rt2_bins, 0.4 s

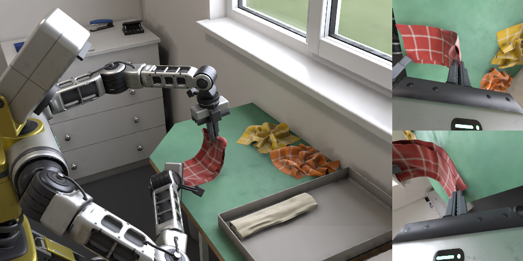R 441 -1 25, 48 67 -57, -33 -46 -82, 2. L 591 52 113, 11 0 -99, 99 -1 11, 4. Base. Camera 20 -1078 875, 35 79 -50, 90 -44 -5

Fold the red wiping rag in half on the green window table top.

0 129 129 140 128 128 128 255 128 128 128 128 128 128 242 128 128 128
